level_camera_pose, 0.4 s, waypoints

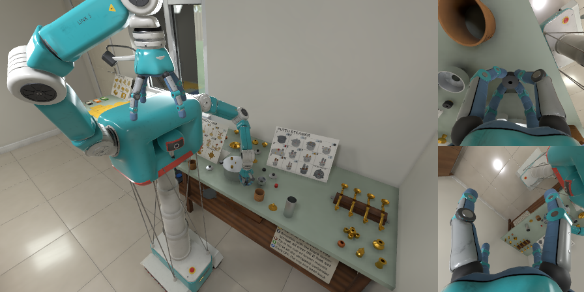R -139 183 455, 0 100 0, 62 0 79, 126, tips 0 -73 123, 72 0 123, 0 72 123, -72 0 123. L 166 898 940, 1 100 0, -47 0 -88, 21, tips 0 16 123, 18 0 123, 0 -18 123, -16 0 123. Base. Camera 970, 0 55 84, 100 0 0
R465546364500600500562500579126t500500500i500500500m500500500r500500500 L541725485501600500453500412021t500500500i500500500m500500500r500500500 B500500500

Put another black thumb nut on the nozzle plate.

L541718485501600500525500403006t500485492i479500488m500523487r521500488
